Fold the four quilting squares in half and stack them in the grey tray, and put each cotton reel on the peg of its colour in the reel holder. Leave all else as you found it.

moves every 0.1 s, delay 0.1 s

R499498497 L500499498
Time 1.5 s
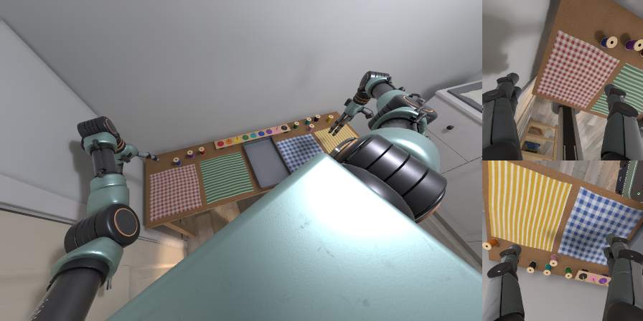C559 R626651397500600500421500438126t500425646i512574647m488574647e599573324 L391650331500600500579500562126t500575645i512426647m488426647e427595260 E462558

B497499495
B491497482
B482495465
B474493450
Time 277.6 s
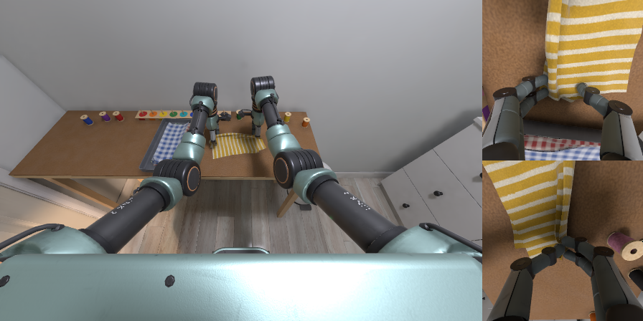C557 R516640379499600500497500600000t500495642i512507645m488508645e535590301 L467644376500600500508500400043t500531646i512471646m488471647e457597298 E500556

hold
Lm500500501
L500504498
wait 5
Lt500498499
hold
hold
Lt500500501
Lt500501501
Li500499501
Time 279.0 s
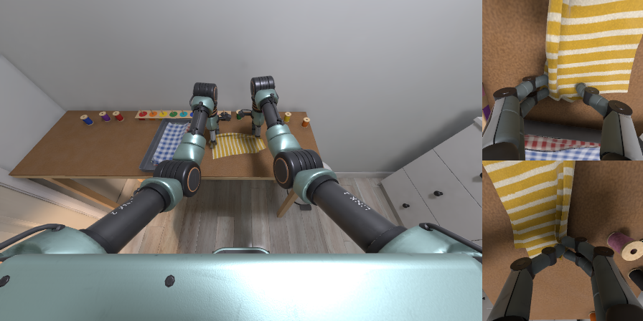C557 R516640379499600500497500600000t500495642i512507645m488508645e535590301 L467644376500600501508501400041t500530645i512471646m488471646e457597298 E500556

Lm500498500
Lt500502500
R500499499 Li500498500
hold
hold
Lt500502501i500498501m500498501
hold
Li500498501
Lt500503501
Lm500498501
Lm500497501
Li500497501
Lt500504501
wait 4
Lt500504500
hold
Lt500504500
hold
Li500497501
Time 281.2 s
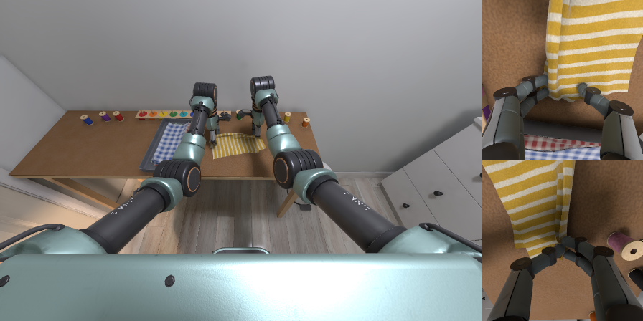C557 R516640379499600500497500600000t500495642i512507645m488508645e535590301 L467644376500600501508501400044t500533645i512471647m488471647e457597298 E500556

Lm500496501
Lt500501501
hold
Lt500496500i500504500m500504500
L500503498500500501500t500495500i500505500
Lt500495500i500505500m500505500
L500504498500500500500t500499500i500505500m500505500
Lt500491498i500506499m500505499
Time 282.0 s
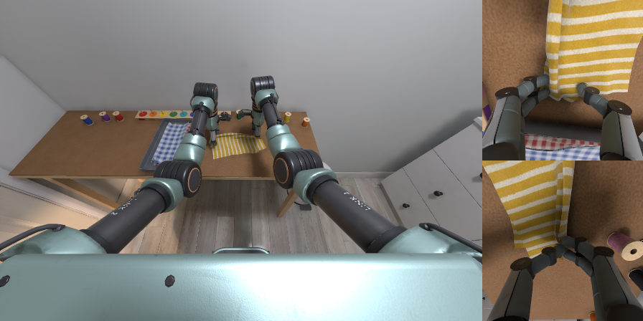C557 R516640379499600500497500600000t500495642i512507645m488508645e535590301 L467644376500600501508501400041t500531646i512472647m488473647e457597297 E500556

L500504498t500481494i500514496m500512496
Lt500473490i500520493m500518494
Lt500480492i500519494m500516495
Lt500491498i500512497m500509498
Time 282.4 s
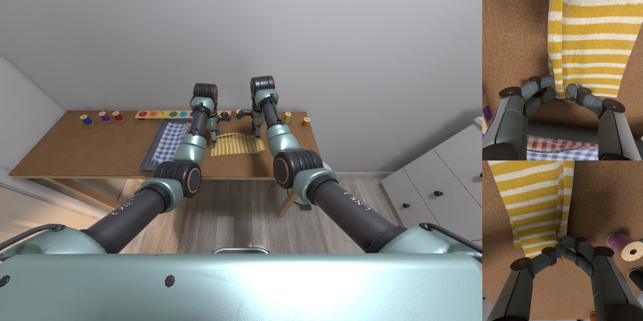C557 R516640378499600500497500600000t500495642i512507645m488508645e535590301 L467645376500600501508501400009t500511639i512484643m488486643e457597297 E500556

Lt500501503i500503501m500502501
Lt500505504i500499502m500499502
Lt500505503i500498502m500499502
Lt500504503m500499502
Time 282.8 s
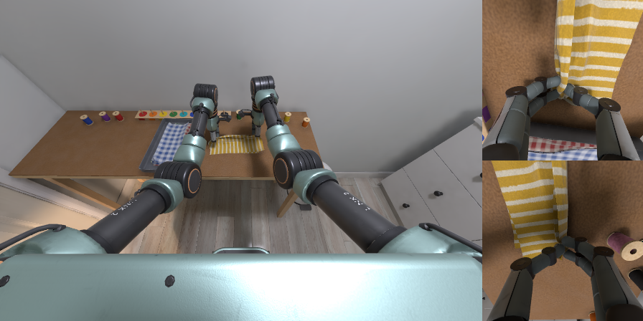C557 R516640378499600500497500600000t500495642i512507645m488508645e535590301 L468645376500600501508501400005t500511641i512489643m488488643e457598297 E500556

Lt500504503i500498502m500498502
Lt500502501i500499501m500499501
L500502499t500500501i500501501m500501501
L500503499
Lt500501501i500500501m500499501
Li500499501
L500504498t500502501
Lt500503501i500498501m500498501
hold
Lt500504502
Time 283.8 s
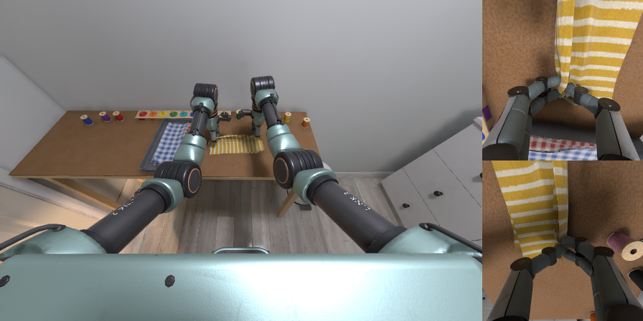C557 R516640379499600500497500600000t500495642i512507645m488508645e535590301 L468644376500600502508502400006t500513644i512489645m488489645e457598297 E500556

Lm500497502
hold
Li500497502
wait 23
L500504498t500500501i500500501m500500501
Lt500493497i500506498m500506498
L500503498t500485493i500512495m500512495
Lt500480490i500516493m500516493
Lt500484492
L500503497
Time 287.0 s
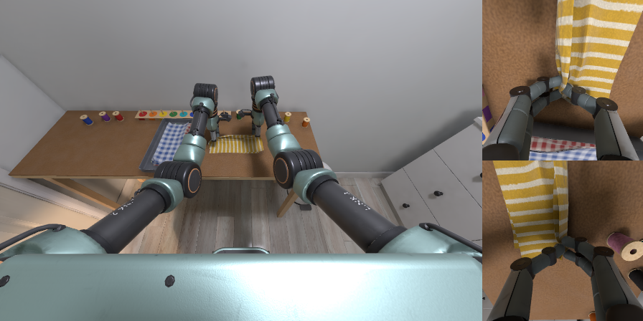C557 R516640379499600500497500600000t500495642i512507645m488508645e535590301 L468644376500600502508502400000t500507642i512492644m488493644e457598297 E500556

Li500515494
hold
hold
Li500515493
hold
Lt500485492
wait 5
R500498499 L500502497
R500494499e501493501 L500498497e499494501
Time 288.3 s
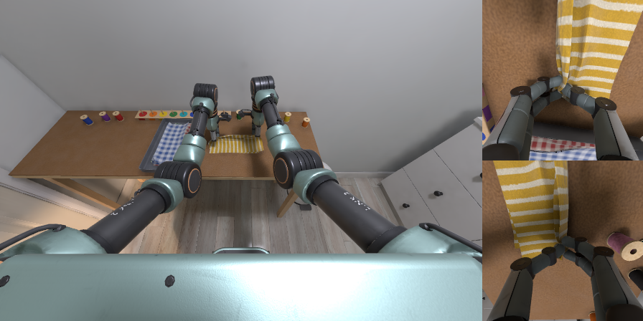C557 R516640379499600500497500600000t500495642i512507645m488508645e535590301 L468644376500600502508502400000t500506642i512492645m488493644e457598297 E500556

R500487499e501486501 L500491498e499487501
R500481498e501480501 L500482499m500513494e499481501
R500476498e500478501 L500475498e500478502
R500474498e501477502 L500473498m500513494e500477502
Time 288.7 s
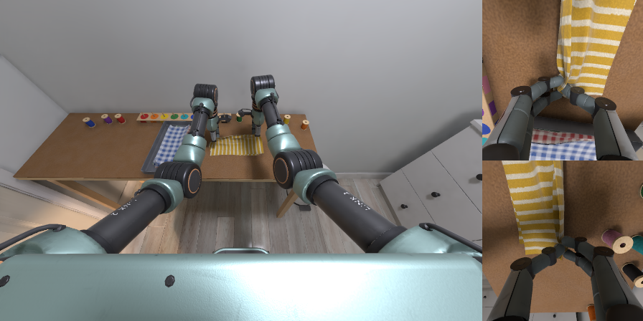C557 R516639378499600500497500600000t500495642i512507645m488508645e535591301 L468645376500600501508501400000t500506642i512493645m488493644e457599296 E500556

R500476498e501477502 L500477499e499477502
R500480499e501478502 L500480500e499478502
R501481499e501479502 L500481499e499479502
R501481499e501479501 L500481499e499479501
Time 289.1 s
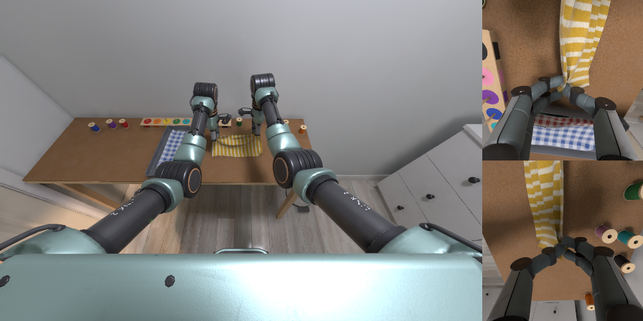C557 R516638378499600500497500600000t500495642i512507645m488508645e534590301 L468643376500600501508501400000t500506642i512493645m488493644e457598297 E500556

R501481498e501479501 L500480499e499479501
R500481498e501479501 L500480499e499479501
R500481498e501478502 L500480498e499479501
R500480498e501477502 L500480498e499478501
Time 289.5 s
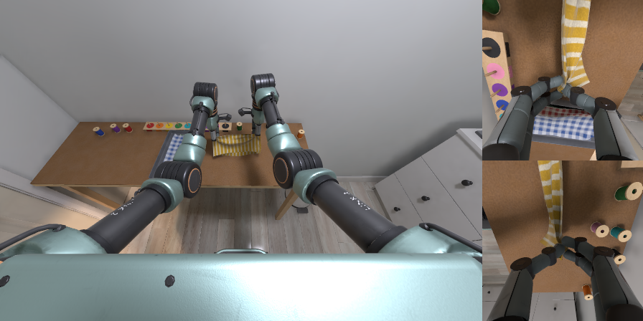C557 R516638378499600500497500600000t500495642i512507645m488508645e534590301 L468644376500600501508501400000t500506642i512493645m488493644e457599297 E500556

R500479498e501477502 L500479499e499477501
R500478499e501477502 L500479499e499477502
R500480499e501478502 L500480499e499479501
R501485498e501480501 L500485498e499480501
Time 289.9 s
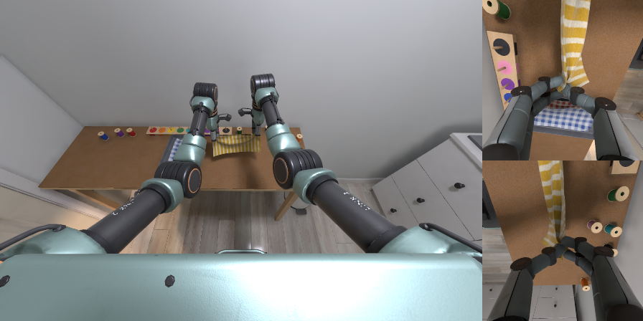C557 R516638378499600500497500600000t500495642i512507645m488508645e534590301 L468644376500600501508501400000t500506642i512493645m488493644e457599297 E500556

R501492498e502485501 L500492498e499485501
hold
L500499499
hold
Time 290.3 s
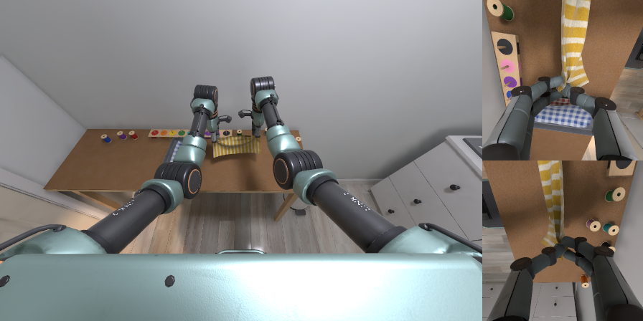C557 R516640378499600500497500600000t500495642i512507645m488508645e535590301 L468646376500600501508501400000t500506642i512493645m488493644e457598296 E500556

hold
hold
R500498498
hold
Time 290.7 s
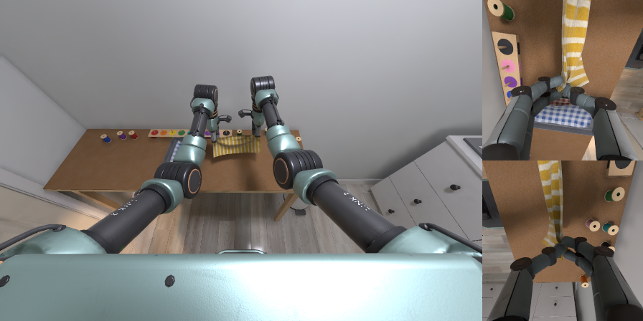C557 R516640378499600500497500600000t500495642i512507645m488508645e535590301 L468646376500600501508501400000t500506642i512493645m488493644e457598296 E500556

hold
hold
hold
hold
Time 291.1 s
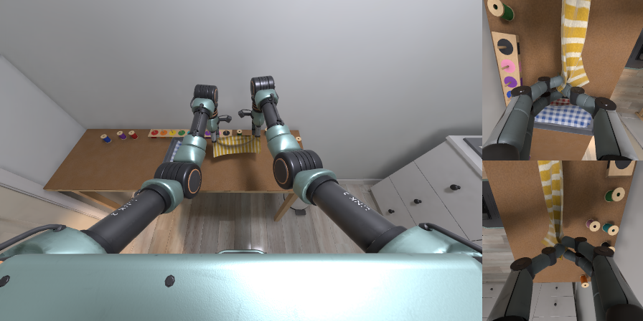C557 R516640378499600500497500600000t500495642i512507645m488508645e535590301 L468646376500600501508501400000t500506642i512493645m488493644e457598296 E500556

hold
hold
R501500498 L500498498
R502505498500497500500 L501494497499501500500
R504509499500495500500 L503490495498500500500
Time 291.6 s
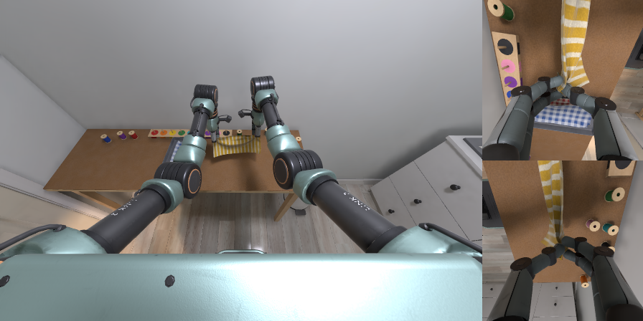C557 R516640378499600500497500600000t500495642i512507645m488508645e535590301 L468645376500600501508501400000t500506642i512493645m488493644e457598296 E500556

R506507499500495500500 L505492493497498500500
R507503498501495500500 L506497492496497500500
R507501498501495500500 L507500491495495500500
R508501498500494500500 L509501490495494500500
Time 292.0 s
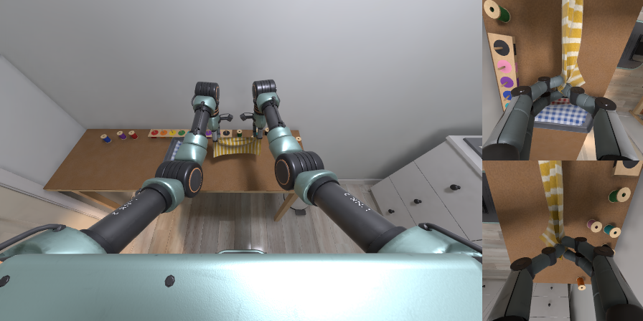C557 R518643378499600500490499599000t500495642i512507645m488508645e536591300 L470643373500600496510496401000t500506642i512493645m488493644e458597297 E500556

R508501498500493500500 L510502489494494500500
R509501498500493500500 L511502488493494500500
R510502499500493500500 L512502487493493499500
R511502499500493500500 L512502486492492499500m500513494
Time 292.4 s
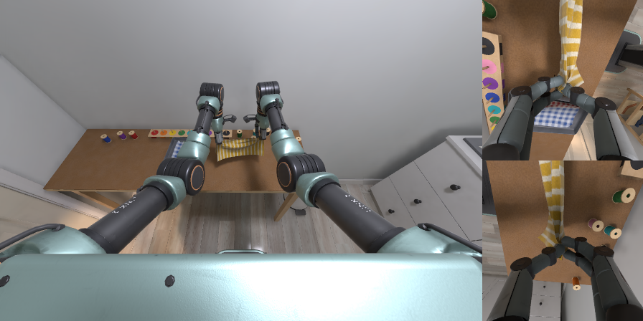C557 R522644378499600500480500598000t500495642i512507645m488508645e538593300 L474644369501599487519487403000t500506642i512493645m488493644e460595298 E500556

R510502498500492500500 L513502485492492499500
R510502498500491500500 L514502485492492498500
R511502498500491499500 L514502485492492498500
R511502498500492499500 L515502485492491497500
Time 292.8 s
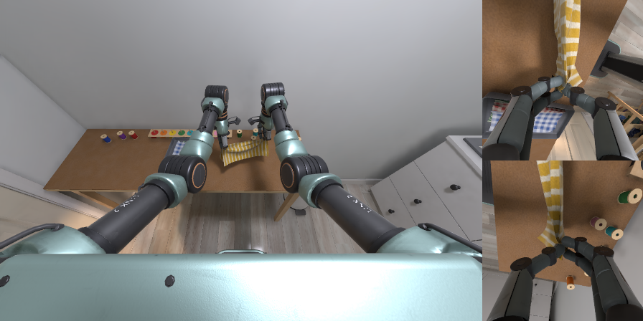C557 R526646378499600500468500595000t500495642i512507645m488508645e540594300 L480646363505597476530476408000t500506642i512493645m488494644e461593299 E500556

R510502498500492500500 L515502485492491497500
R510502498500491500500 L515503485492492497500
R510502498500491500500 L515502485492492497500
R509502498500492500500 L514502485492492497500
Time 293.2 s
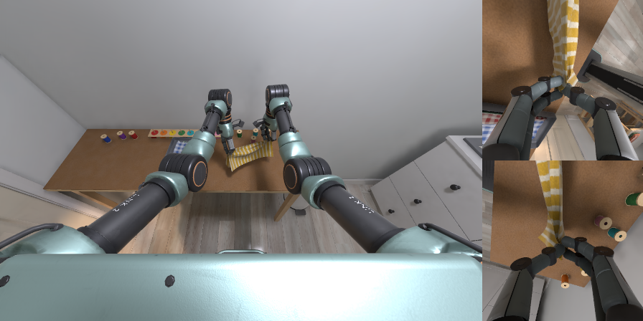C557 R531647378500600500456500590000t500495642i512507645m488508645e542596299 L487647357513593465540463416000t500506642i512493645m488494644e462592299 E500556

R508502498501492500500 L514502486493492496500
R508502498501492500500 L514503486493492496500
R508502497500492500500 L513503487493492496500
R507501498500493500500 L512502488494493496500t500485492
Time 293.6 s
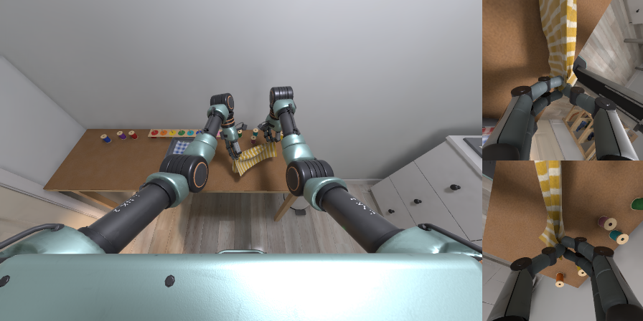C557 R534649378500600500445499583000t500495642i512507645m488508645e545598298 L494649351522588457548452427000t500506642i512493645m488494644e463592298 E500556

R506501498500494500500 L511502489495494496500
R505501498500494500500 L511501489495494497500
R505501498500494499500 L509501490496495497500m500513494
R504501498500495499500 L508501491496496497500
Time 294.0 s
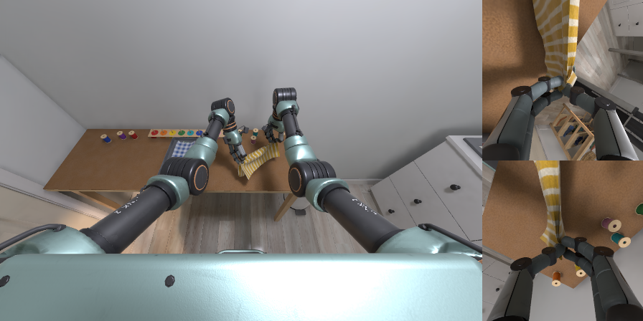C557 R537650378499600500437500578000t500495642i512507645m488508645e546598298 L499650347531582452552443436000t500506642i512493645m488494644e463594297 E500556

R503500497500497500500 L506500493497497498500
R503500498500498500500 L505500495498497498500
hold
R500499499500499500500
